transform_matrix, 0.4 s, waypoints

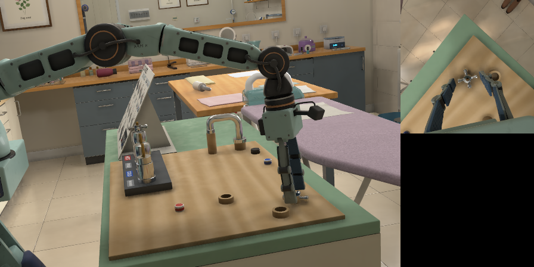R 718 -224 44, 9 -7 -99, -57 -82 1, 70. Base. Camera 365 -1171 436, 16 96 -24, 98 -19 -10
matrix: 0.817 -0.571 0.085 0.718 -0.567 -0.821 -0.065 -0.224 0.107 0.005 -0.994 0.044; gripper: 0.070
base: 0.000 0.000 0.000

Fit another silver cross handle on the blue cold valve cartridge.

matrix: 0.817 -0.570 0.087 0.718 -0.566 -0.822 -0.066 -0.224 0.109 0.004 -0.994 0.035
